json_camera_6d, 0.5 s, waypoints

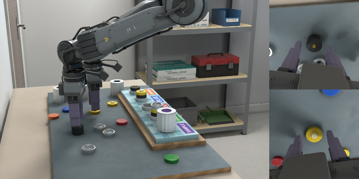R -143 51 1312, 1 96 29, -24 -28 93, 54. L -176 88 1134, 2 96 29, 1 -29 96, 54. Base. Camera 474, -1 -96 -29
{"right": {"position": [-0.143, 0.051, 1.312], "rotation": [-0.972, 0.079, -0.223, -0.237, -0.279, 0.931], "gripper": 0.054}, "left": {"position": [-0.176, 0.088, 1.134], "rotation": [-1.000, 0.013, 0.013, 0.009, -0.286, 0.958], "gripper": 0.054}, "base": [0.000, 0.000, 0.000]}

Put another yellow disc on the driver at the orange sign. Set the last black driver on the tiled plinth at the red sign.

{"right": {"position": [-0.142, 0.066, 1.316], "rotation": [-0.971, 0.079, -0.224, -0.238, -0.279, 0.931], "gripper": 0.054}, "left": {"position": [-0.176, 0.105, 1.139], "rotation": [-1.000, 0.010, 0.012, 0.009, -0.286, 0.958], "gripper": 0.054}, "base": [0.000, 0.000, 0.000]}
